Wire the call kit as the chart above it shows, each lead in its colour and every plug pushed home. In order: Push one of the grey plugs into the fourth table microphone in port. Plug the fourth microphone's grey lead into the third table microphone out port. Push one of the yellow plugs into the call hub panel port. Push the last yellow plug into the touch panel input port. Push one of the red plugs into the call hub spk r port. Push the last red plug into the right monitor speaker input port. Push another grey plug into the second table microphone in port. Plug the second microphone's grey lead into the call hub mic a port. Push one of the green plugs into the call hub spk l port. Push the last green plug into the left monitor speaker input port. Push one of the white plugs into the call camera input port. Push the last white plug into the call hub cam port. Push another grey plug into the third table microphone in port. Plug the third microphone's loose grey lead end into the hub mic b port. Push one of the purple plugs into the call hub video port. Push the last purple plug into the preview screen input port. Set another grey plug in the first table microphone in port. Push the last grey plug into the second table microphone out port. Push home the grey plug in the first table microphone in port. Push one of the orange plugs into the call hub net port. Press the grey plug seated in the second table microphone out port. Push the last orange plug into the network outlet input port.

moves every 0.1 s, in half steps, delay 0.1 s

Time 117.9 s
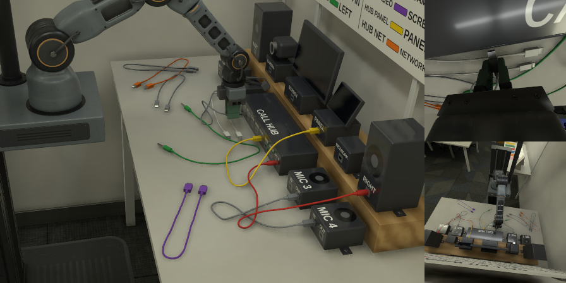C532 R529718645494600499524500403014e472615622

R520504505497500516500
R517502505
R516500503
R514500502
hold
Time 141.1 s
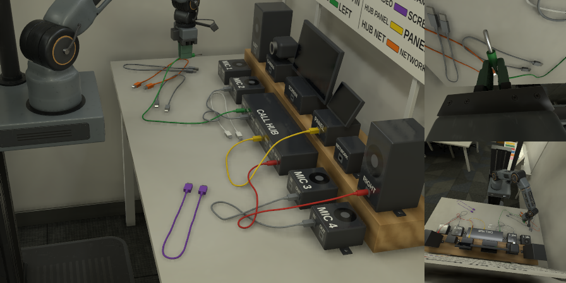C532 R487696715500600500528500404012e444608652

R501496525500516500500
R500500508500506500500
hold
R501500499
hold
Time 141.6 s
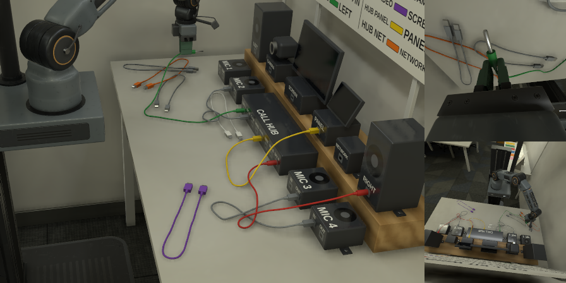C532 R487696717500600500524500403012e444611654

B503500500
B513500500
B528500500
B543500499
B553500499
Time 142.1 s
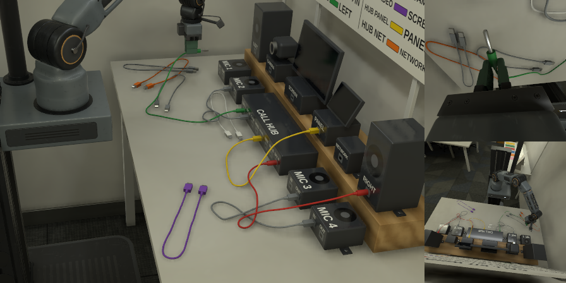C532 R497696720500600500524500403012e454611656

B559500499
B559500499
B554500499
B545500499
B531500500
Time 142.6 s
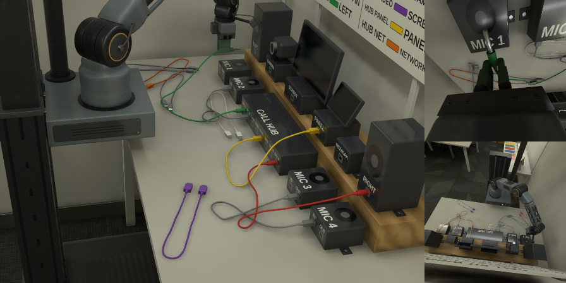C532 R525696727500600500524500403012e482611664

B515500500
hold
hold
hold
hold
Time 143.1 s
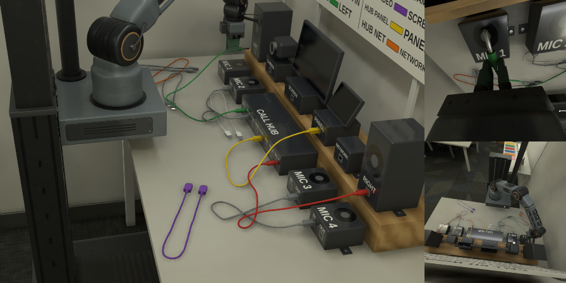C532 R529696728500600500524500403012e485611664

R513512506500500497500 B500500500
R526522513501500496500
R529520513
R526506507
R522500506
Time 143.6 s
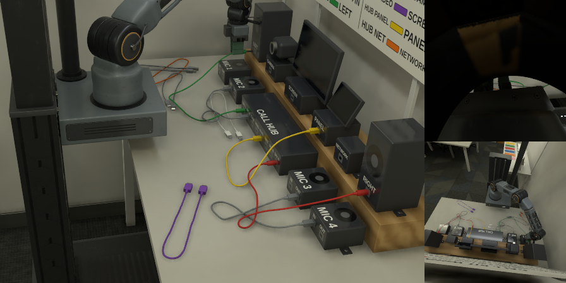C532 R534699730502600501524500403012e488617666

R517500505
R511500502500500497500
hold
hold
hold
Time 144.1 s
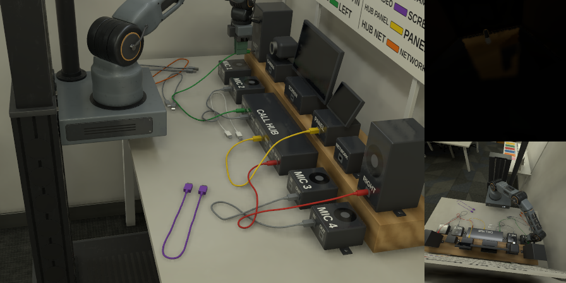C532 R536699731503600500524500403012e489619666

R507500504504500490500
R514502505505500480500
R517500505506500473500
R520500505507500471500
R524500506507498477500
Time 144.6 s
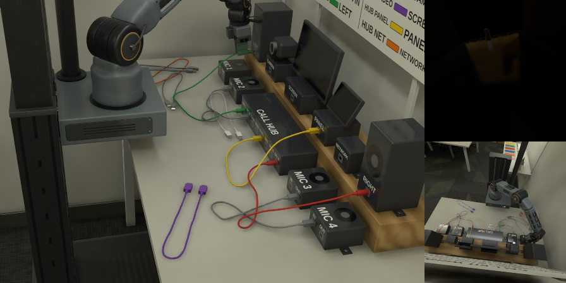C532 R539700731520598504524499403013e486616666

R524498506
R532500507503500494500
R536500508
hold
R519500503
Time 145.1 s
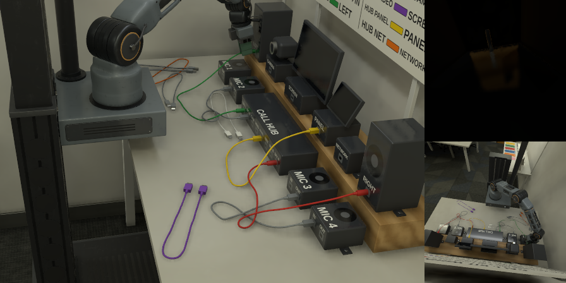C532 R542700732522597505524500403012e487617667

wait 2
R510500501
R503500500503500497511
R501500499
R501498499500500497500
hold
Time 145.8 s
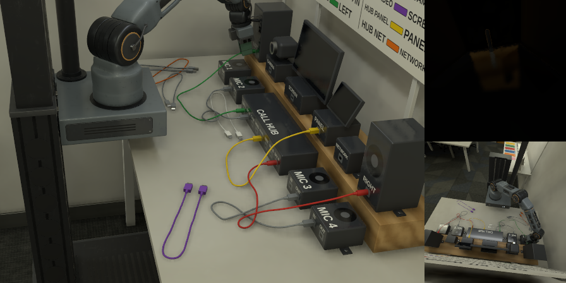C532 R543700732523597506524500403023e487616666

R497496500
R484482499
R473466494
R461458481500504500500
R458464462500512500504
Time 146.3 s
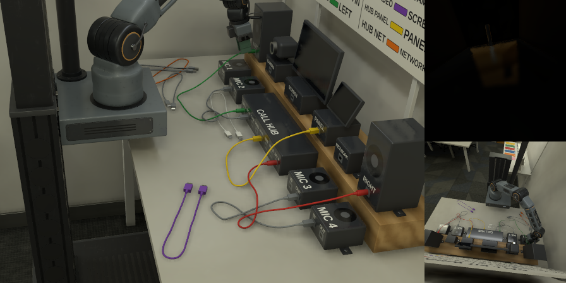C532 R539695731524597506523500403023e484609664

R472478432500528497500
R489492401501542496500
R501500380500554494500
R501502371500558494500
R499504367497560494500
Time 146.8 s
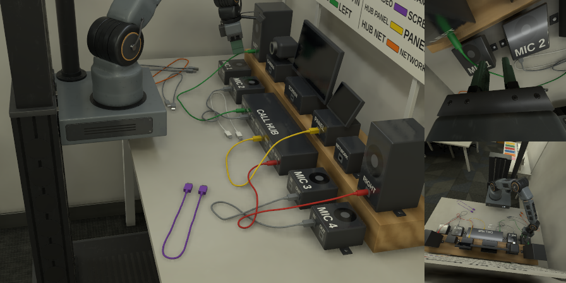C532 R534692705528596496485500401027e480592653

R497504366497562494500
R499504367497562494500
R499504367497560494500
R498510368496560496500
R498518368496560496500
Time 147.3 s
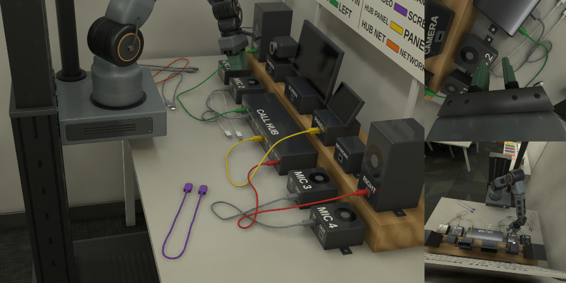C532 R533693674526595481440501420027e480584641

R498528371493558496500
R496536373493558496500
R497544381494554497500
R498548395496548499500
R496540421496536499500
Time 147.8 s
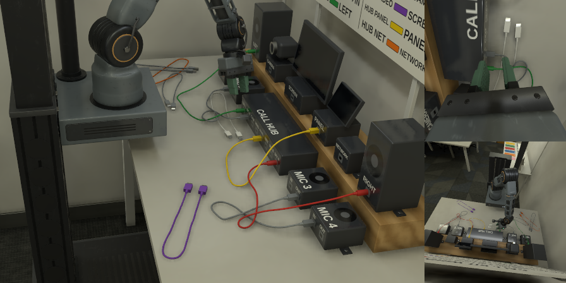C532 R532703639514593465407500463027e488585633

R496528448496524499500
R499514475499512499500
hold
hold
hold
